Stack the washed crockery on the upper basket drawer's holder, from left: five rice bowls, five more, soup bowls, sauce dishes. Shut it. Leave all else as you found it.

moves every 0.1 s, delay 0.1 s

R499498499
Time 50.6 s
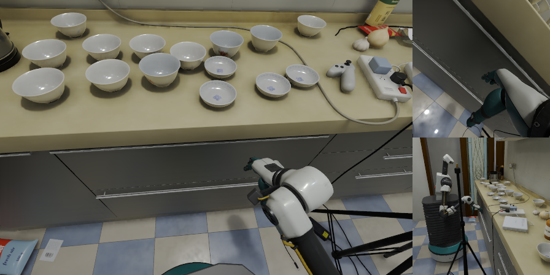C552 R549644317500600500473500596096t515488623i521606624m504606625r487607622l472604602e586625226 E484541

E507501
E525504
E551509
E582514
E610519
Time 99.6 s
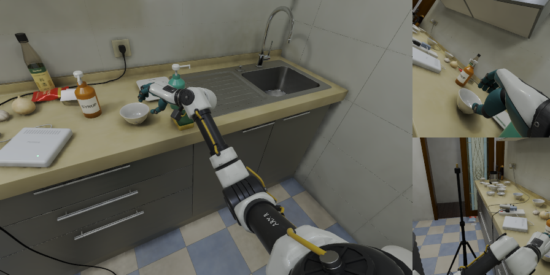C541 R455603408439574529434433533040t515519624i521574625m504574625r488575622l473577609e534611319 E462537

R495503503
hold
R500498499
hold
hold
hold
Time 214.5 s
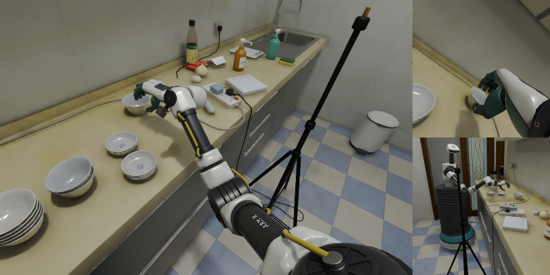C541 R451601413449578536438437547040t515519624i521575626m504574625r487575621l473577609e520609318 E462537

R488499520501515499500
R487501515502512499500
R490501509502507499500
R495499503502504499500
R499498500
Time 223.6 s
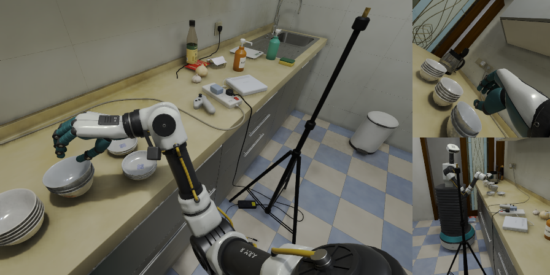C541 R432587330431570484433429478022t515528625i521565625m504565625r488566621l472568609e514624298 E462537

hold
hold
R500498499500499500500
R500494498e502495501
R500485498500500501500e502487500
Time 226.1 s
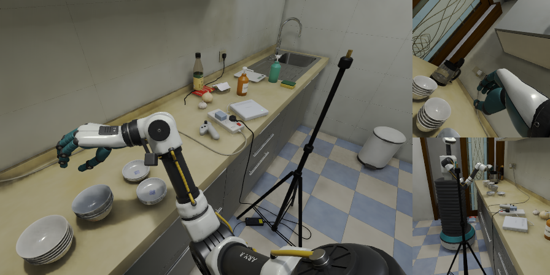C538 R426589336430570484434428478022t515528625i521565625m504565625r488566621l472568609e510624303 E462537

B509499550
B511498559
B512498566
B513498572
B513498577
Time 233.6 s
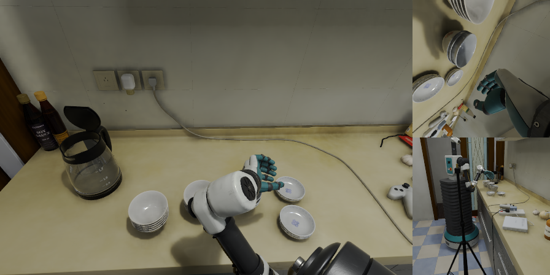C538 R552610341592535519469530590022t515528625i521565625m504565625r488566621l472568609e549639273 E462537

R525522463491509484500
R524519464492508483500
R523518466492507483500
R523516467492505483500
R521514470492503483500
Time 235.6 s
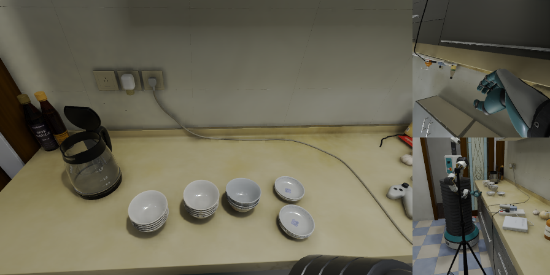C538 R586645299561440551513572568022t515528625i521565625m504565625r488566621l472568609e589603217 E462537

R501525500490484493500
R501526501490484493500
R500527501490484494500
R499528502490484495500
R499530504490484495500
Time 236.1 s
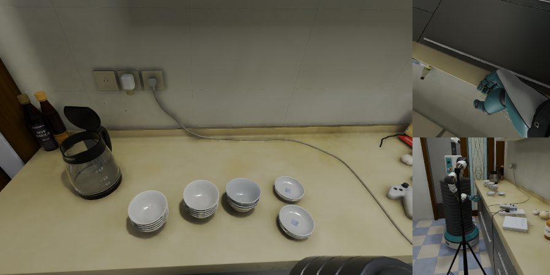C538 R585658300538445574504581558022t515528625i521565625m504565625r488566621l472568609e593600219 E462537

R500531506490484495500
R500531508489484494500
R500531511489484494500
R500530513489485494500
R499525516491488495500
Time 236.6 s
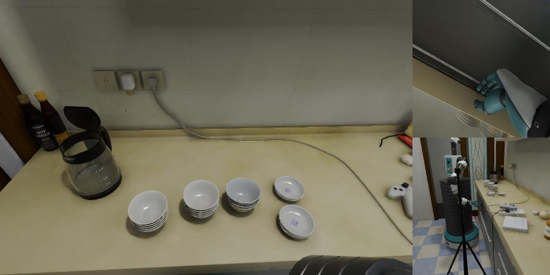C538 R585676304509458590498590543022t515528625i521565625m504565625r488566621l472568609e597602227 E462537

R499519517493490496500
R499511513496494497500
R499504507498497499500
R498500502
hold
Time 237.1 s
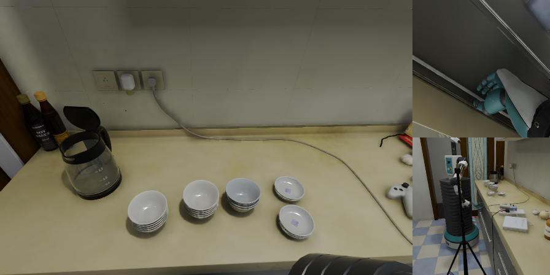C538 R584684310495465594498594535022t515528625i521565625m504565625r488566621l472568609e599604235 E462537

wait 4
R499499501
R498499502
hold
hold
hold
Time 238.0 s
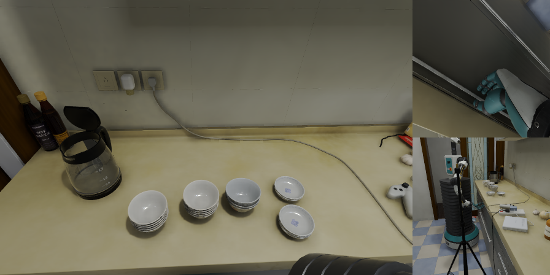C538 R584684311496465594498594535022t515528625i521565625m504565625r488566621l472568609e599604235 E462537

R499497501
R499496503499500499500
R499495505
R498496505
R499497505
R499498506
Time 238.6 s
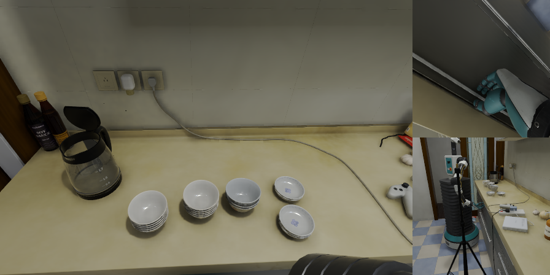C538 R584683313495466594498594534022t515528625i521565625m504565625r488566621l472568609e600603236 E462537

R499498507
R498498506
R498498506
R498499506
R499499506
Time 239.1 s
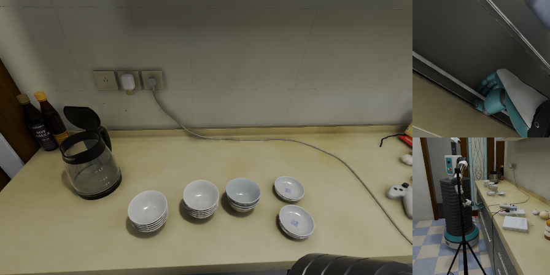C538 R584682316495466594498594534022t515528625i521565625m504565625r488566621l472568609e601603238 E462537

R499499506
R499498507
R499498500
hold
Ri500502501m500501500
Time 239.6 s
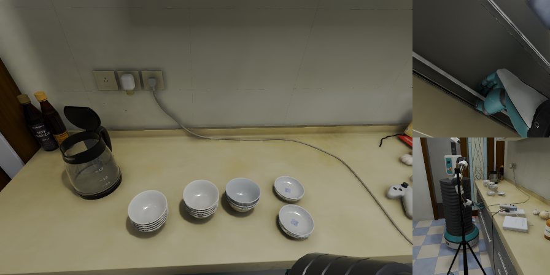C538 R584683317495466594498594534022t515528625i521565625m504565625r488566621l472568609e601604239 E462537

hold
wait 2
R498497501t500505499i500497500m500497500r500497500l500497500
Rt500507500i500495500m500495500r500496500l500495500
R499497502i500495500m500495500
Rt500504500i500495500m500495500r500496500l500495500
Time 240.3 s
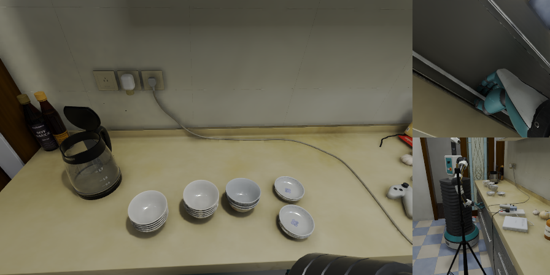C538 R583682317495466594498594534014t515533625i521561625m504562625r488563621l472564609e601604239 E462537

R499498501t500505500i500495500m500495500r500496500l500495500
Rt500505500i500495500m500495500r500496500l500495500
R498499501t500505500i500495500m500495500r500496500l501495500
R498499501t500500499i500495500m500495500r500496500l501495500
R499499501t500504499i500499500m500499500r500493500l500493500
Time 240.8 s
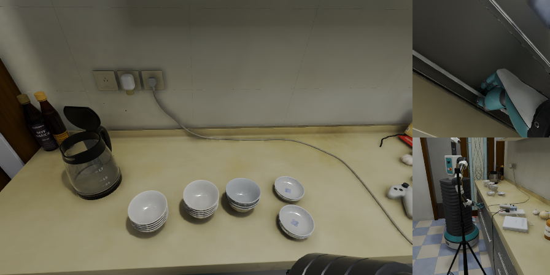C538 R583682317495466594498594534002t515537625i521554626m504554625r488557621l472557609e601604239 E462537

Rt502519493i499493496m500497498r500493500
Rt504534485i499486493m501494496r500495499
Rt506542477i499481490m501491495r501494497l501498500
Rt505539478m501493496r501493497
R499500499500500500500i498482491m500495497l501497499
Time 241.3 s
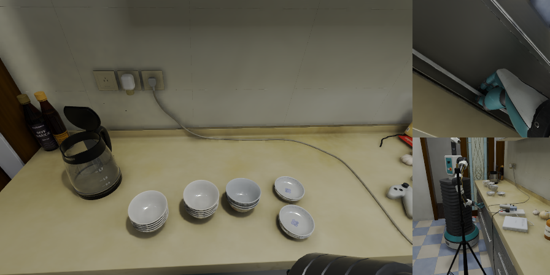C538 R583682318495466594499594534000t515540624i521551624m504550623r487553622l472552609e601604239 E462537

Rr501494497l501496498
Rr502493497
B496503500
B490507500
B482513500
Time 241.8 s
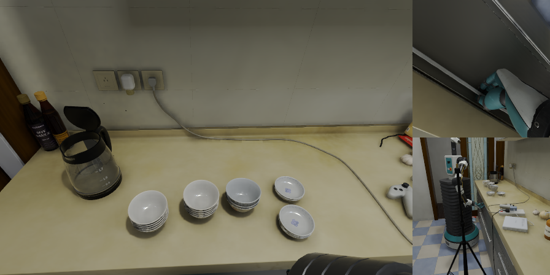C538 R583682318495465594499594535000t515541624i522551624m504550623r488552622l472552609e601604239 E462537

B475518499
Rt505538478m501494496r500494497l501497499 B468524499
B463528499
B458531500
B455533500
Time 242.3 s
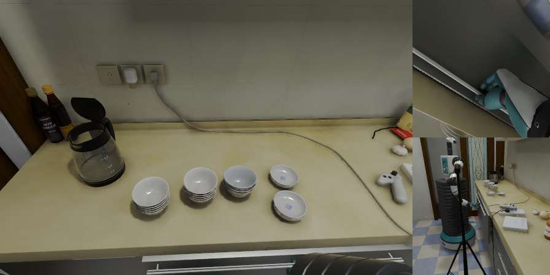C538 R583681318495465594499594535000t516541624i522552625m505550623r487552622l473553609e601604235 E462537

B453535499
B450537499
B450536500
B451535500
Rm500495497l499497499 B454534499
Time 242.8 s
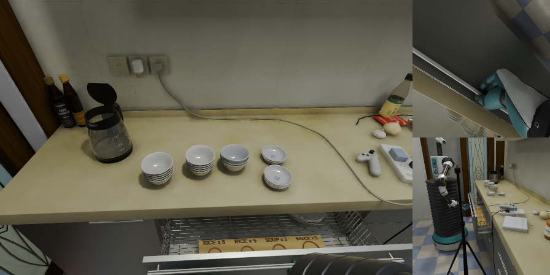C538 R584682318495465594499594535000t516541624i522552625m505550623r487552622l473553609e601604239 E462537

B457532499
B460529500
B466525500
B472521500
B479516500
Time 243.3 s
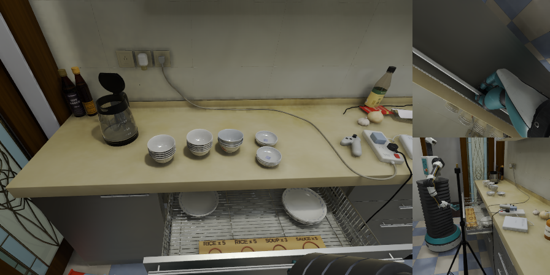C538 R584682319495465594499594535000t516541624i522551624m505550623r487552622l473553609e601604239 E462537

R496501499 B486510500
B493505500
hold
hold
hold
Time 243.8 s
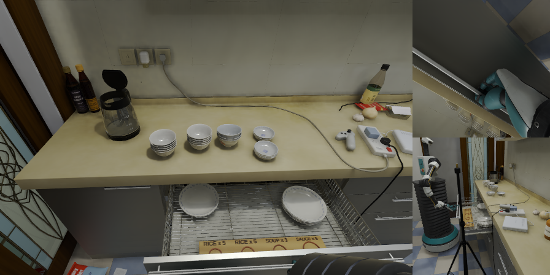C538 R584682319495465594500594535000t516541624i522551624m505550623r487552622l473552609e601604241 E462537

R499498500500500500500
hold
hold
hold
R499498500500500500500
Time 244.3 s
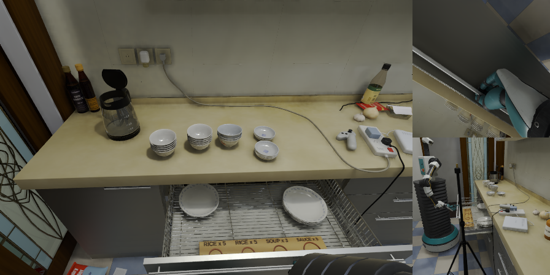C538 R584682318495466594501594535000t516541624i522551624m505550623r487552622l472552609e601603239 E462537

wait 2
Ri498483491
Rt503530484i498487493m500497498
R498499500500500502500t501511495i500495498m500499499r501498499l500499500
Rt500498500i502502501m500501500r500501500l500501500
R498499500499499502500t500496500i502504501m500503500r500503500l500503500
Rt500495500i501506501m500505500r500505500l499505500
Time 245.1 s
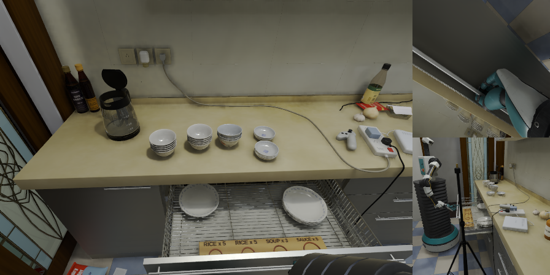C538 R584682317495465594500594535000t516539624i521551624m505551623r487553622l473554609e601603239 E462537

Rt500484500i501516501m500517501r500517500l499519500
R498499499t500475501i501532501m500528502r500528499l501523500
R499500494i501534500m500522502r500522500l500518500
R500501488t500488500i499532498m499518501r501513500l501512499
R500501479i497521497m499507500
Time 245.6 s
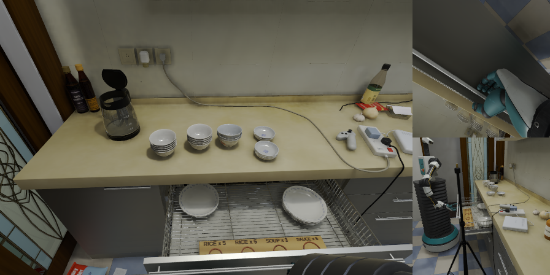C538 R584682316495466594498594534043t515517625i522575625m505575625r487578622l472577610e602603239 E462537

R499498470i498501501m499502501r500501500
R491488472501501495500i500490503m500499501r500499500
R480476482503501489500i501487503m500498500
R473469491505502485500
R472467496506503483500
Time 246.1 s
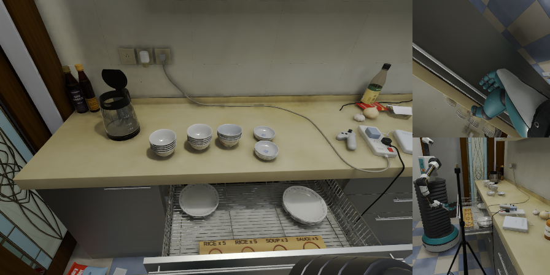C538 R581678305493465593505593535054t515513624i521584625m504581626r488581622l473582609e600600230 E462537

R473466503506505483500
R476467509507507483500
R479468515507509484500
R481468519507510485500
R483468523507512486500
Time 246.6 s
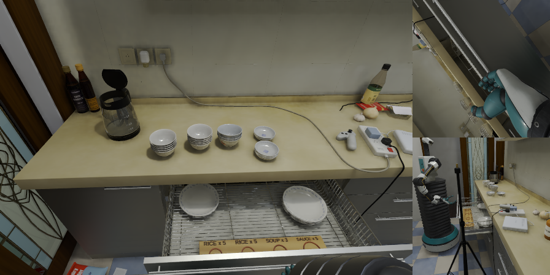C538 R569661307491458590536583543052t515513624i521580626m504580625r488581622l473582609e594601221 E462537

R486470526506514488500
R488472530505515490500
R490474533504517492500
R491477536502518495500
R491479539500519497500
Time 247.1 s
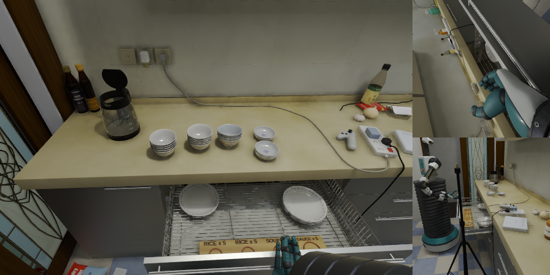C538 R562645323507449586564568535052t515513624i521580626m504580625r488581622l473582609e583617227 E462537

R491482541499519500500
R491484544497519503500
R489486547495518506500
R487487549494516508500
R485487550493514510500
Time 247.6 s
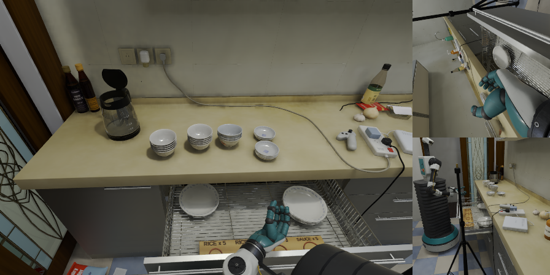C538 R560637343534453582570571512052t515513624i521580626m504580625r488581622l473582609e571631244 E462537

R483486552492513512500
R481486552491511513500
R479484551490509514500
R478482550489507515500
R476481548489504516500
